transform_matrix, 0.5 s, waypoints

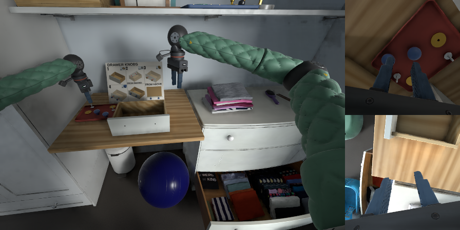R 774 -220 262, -4 2 -100, 96 26 -4, 40. L 964 262 140, 3 -1 -100, 92 39 3, 30. Base. Camera 150 -24 534, 78 -22 -58, -27 -96 0
right matrix: -0.260 0.965 -0.044 0.774 0.965 0.260 0.015 -0.220 0.026 -0.038 -0.999 0.262; gripper: 0.040
left matrix: -0.386 0.922 0.033 0.964 0.922 0.386 -0.014 0.262 -0.026 0.025 -0.999 0.140; gripper: 0.030
base: 0.000 0.000 0.000

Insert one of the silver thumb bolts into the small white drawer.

right matrix: 0.327 0.944 -0.044 0.781 0.945 -0.327 0.019 -0.148 0.003 -0.048 -0.999 0.243
left matrix: 0.040 0.999 0.002 1.096 0.999 -0.040 -0.004 0.308 -0.004 0.002 -1.000 0.094
